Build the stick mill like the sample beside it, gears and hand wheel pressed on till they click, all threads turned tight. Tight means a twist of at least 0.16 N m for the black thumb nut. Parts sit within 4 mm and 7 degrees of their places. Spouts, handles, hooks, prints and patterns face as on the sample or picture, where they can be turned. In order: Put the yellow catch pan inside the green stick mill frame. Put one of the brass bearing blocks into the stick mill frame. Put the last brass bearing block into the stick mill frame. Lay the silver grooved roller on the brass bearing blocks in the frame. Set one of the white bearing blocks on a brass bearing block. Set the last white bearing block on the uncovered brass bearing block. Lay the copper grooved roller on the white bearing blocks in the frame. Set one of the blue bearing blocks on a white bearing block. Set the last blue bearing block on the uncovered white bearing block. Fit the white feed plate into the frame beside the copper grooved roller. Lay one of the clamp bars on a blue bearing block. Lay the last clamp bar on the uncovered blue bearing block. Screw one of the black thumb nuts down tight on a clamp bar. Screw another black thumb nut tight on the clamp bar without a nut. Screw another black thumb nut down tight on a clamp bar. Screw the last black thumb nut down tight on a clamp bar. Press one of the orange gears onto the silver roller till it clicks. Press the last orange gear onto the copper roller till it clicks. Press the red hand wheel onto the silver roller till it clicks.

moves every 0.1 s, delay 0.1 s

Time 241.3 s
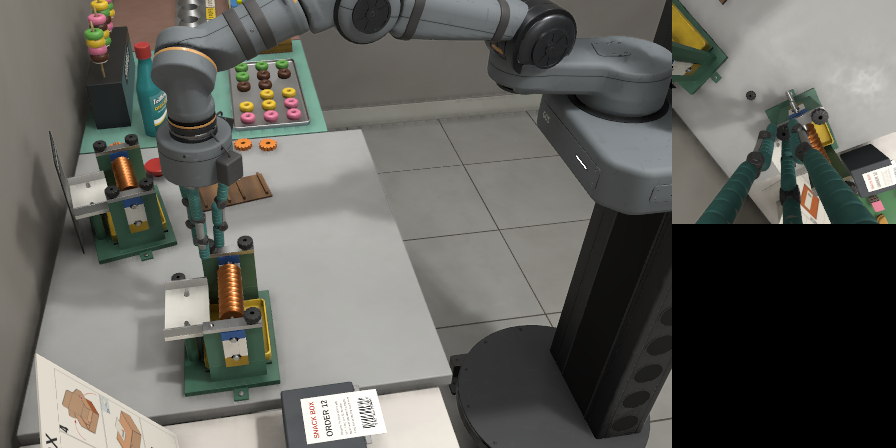C540 R453669445497600500591503542021e509583465

R500501501497559499500
R500501501497559499500
R500501501497559500500
R500501501497559500500
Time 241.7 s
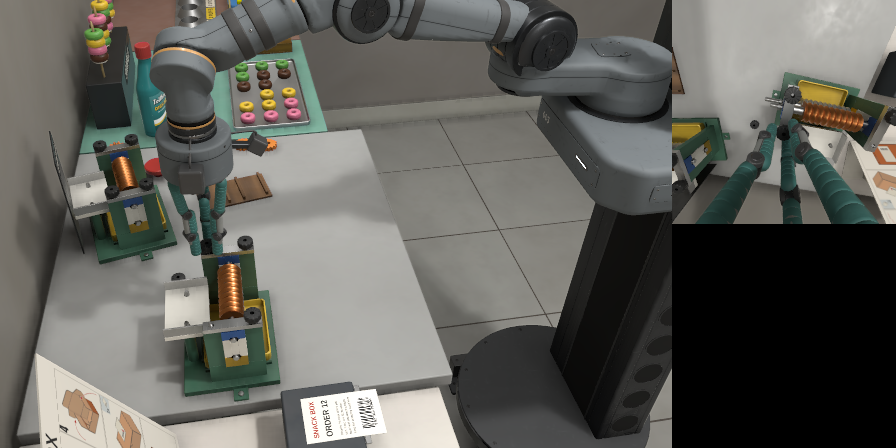C540 R453669445497600500589503455021e509582464

R500501501497559500500
R500501501497559499500
R500501501497560499500
R500501501498560500500e501499503
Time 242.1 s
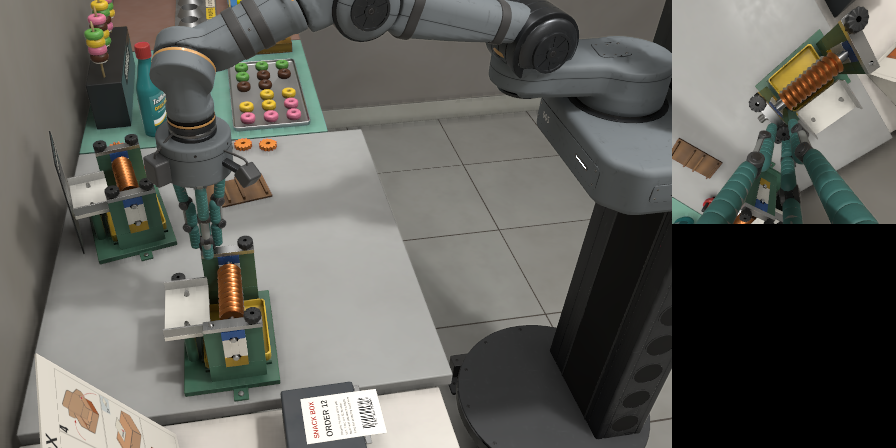C540 R453669445497600500521501402021e509582464

R500501501498559499500
R500501501497559499500
R500501501497559500500
R500501501498559499500
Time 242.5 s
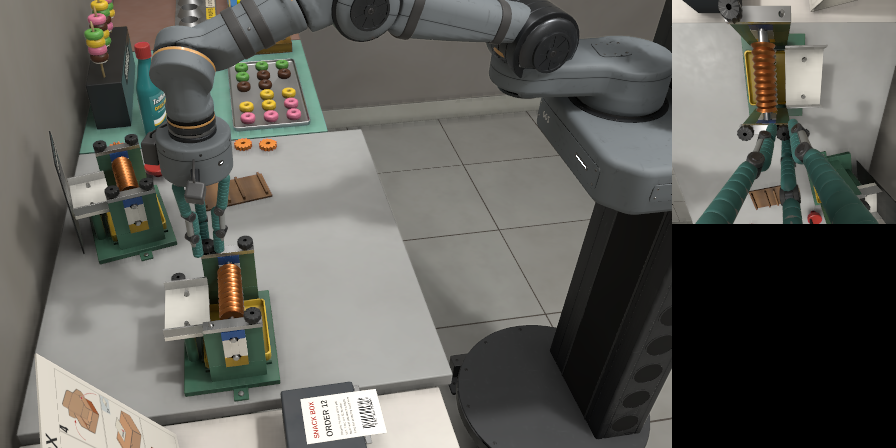C540 R453669445497600500436498423021e509581464

R500501501498559499500
R500501501497560499500
R500501501497560499500
R500501501497559499500
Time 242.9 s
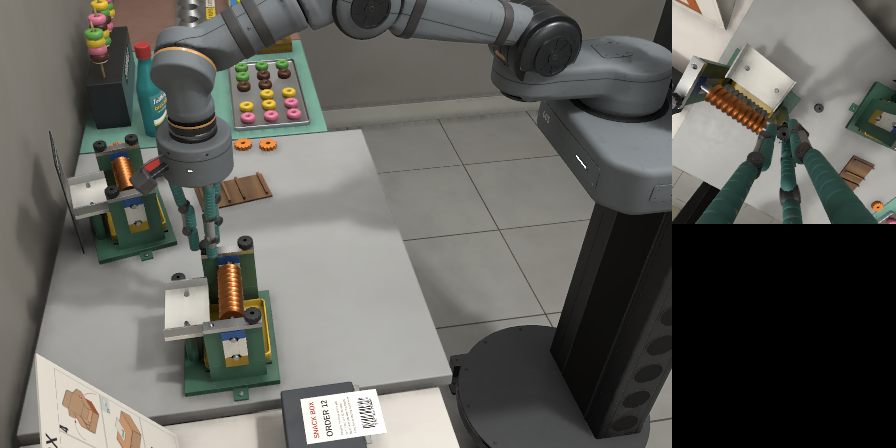C540 R453669445497600500401497513021e509580463

R500501501498559499500
R500500501498560499500
R500500501498555499500
R500500501498534500500
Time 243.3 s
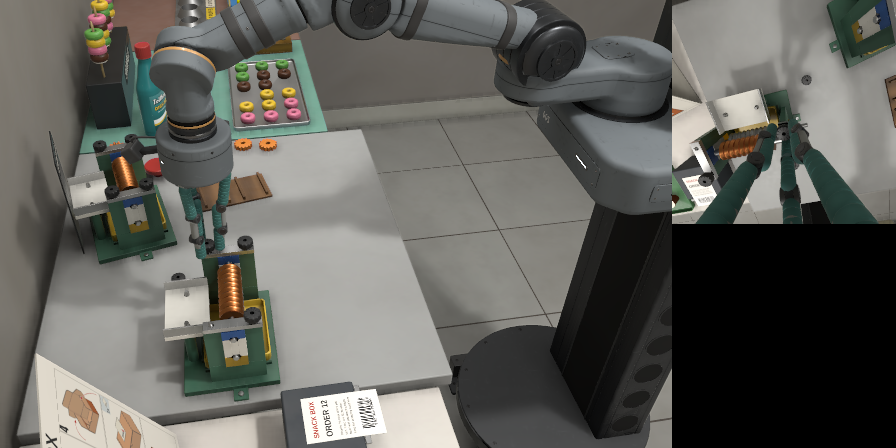C540 R453669445497600500448499585021e510580461

R500500501499512500500
R500500501499502500500
hold
hold
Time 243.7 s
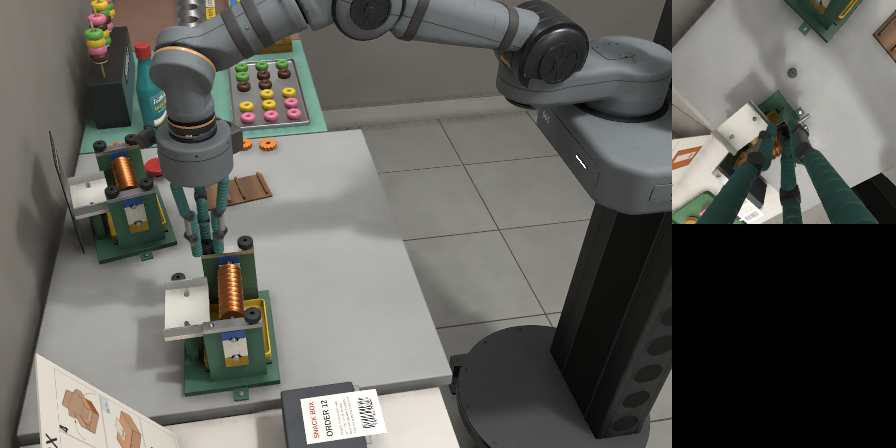C540 R453669445497600499476500597021e510579460

R500500501499499500510
R500500501500495500506
R500500501500475500500
R499500499501453501500
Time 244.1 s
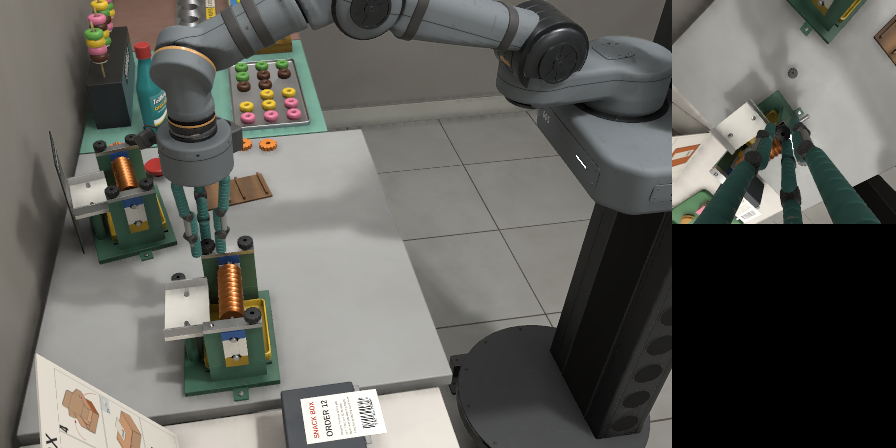C540 R453670445497600499474500597026e510579461

R499500499501443501500
R500500499501442501500
R500500500502441501500
R500500500502440501500
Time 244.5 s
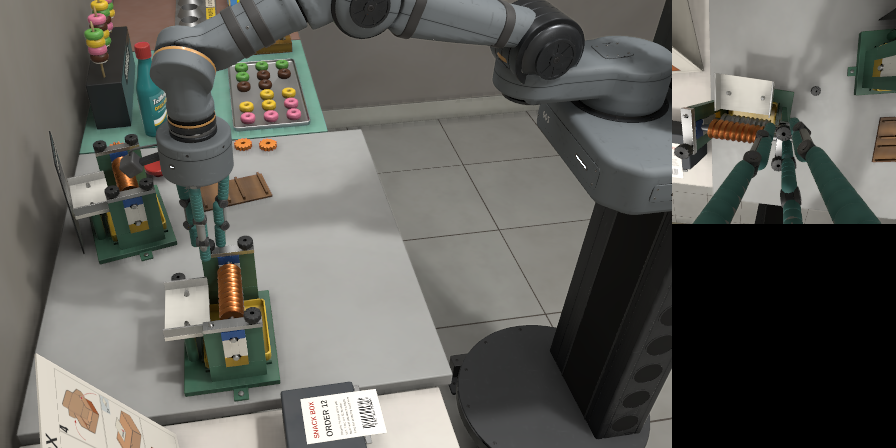C540 R453670445497600499408498540027e509580462

R500500500501441500500
R500500500501441500500
R500500500502441501500
R500500500502441501500
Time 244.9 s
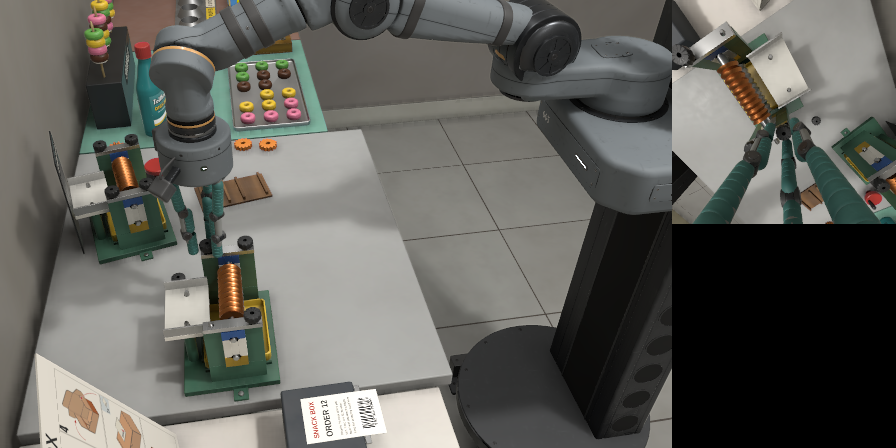C540 R453670445497600499412497453027e509581463

R500500500501442501500
R500500500501441500500
R500500500502441500500
R500500500502441501500
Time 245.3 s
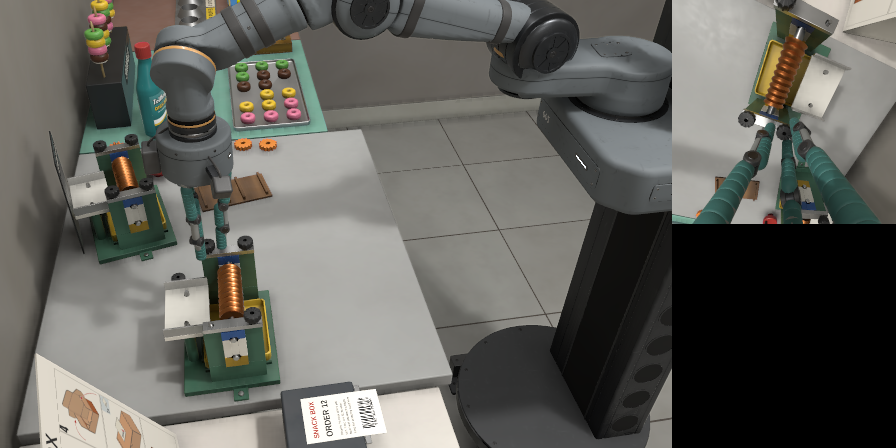C540 R453669445497600499470498405027e509581464

R500500500501441501500
R500500500501441501500
R500500500502441501500
R500500500502441501500
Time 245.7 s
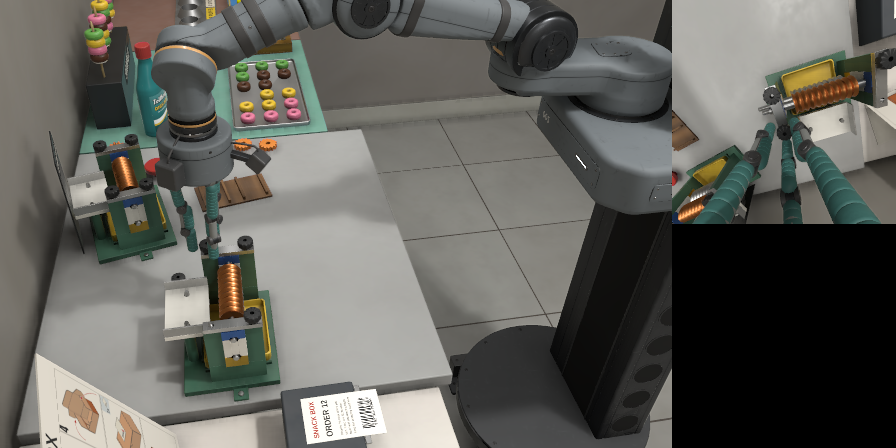C540 R453670445497600499564501424027e509581465

R501500500502441500500
R501500500502441500500
R500500500502441501500
R500500500502441501500
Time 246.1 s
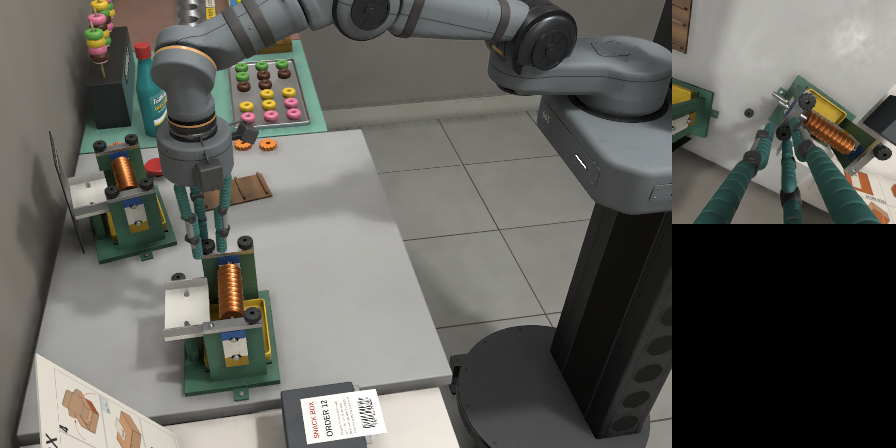C540 R453669445497600499600503502027e509582465

R500500500502441501500
R500500500502441501500e499505502
R500500500502441500500
R500500501501445500500
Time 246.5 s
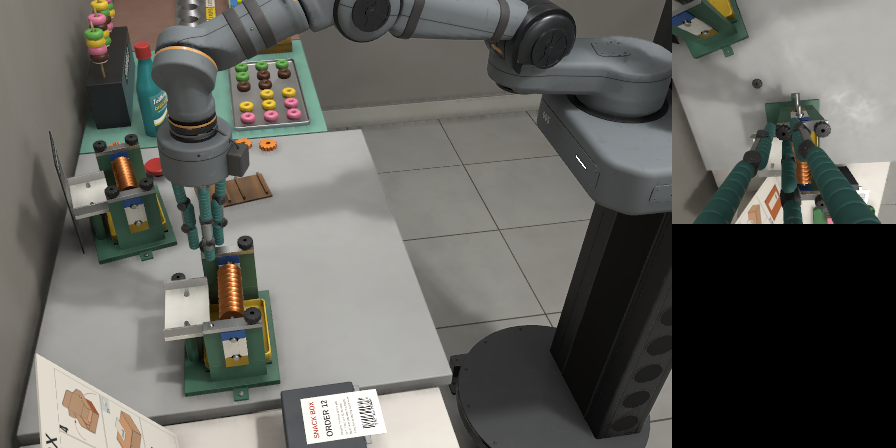C540 R453670445497600499561503579027e509583466

R500501500501466500500
hold
R500500499500498501500
hold
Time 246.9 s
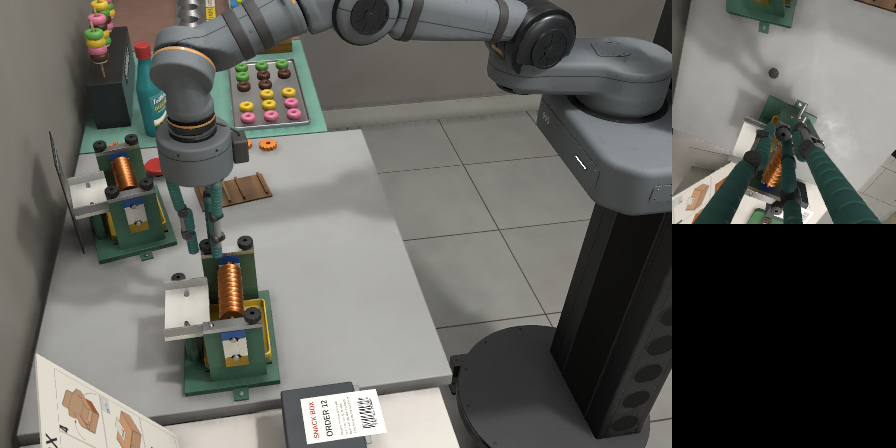C540 R453670445497600499523501597027e509584466

hold
R500500501500501500491
R500500500500506499500
R500500500499525499500
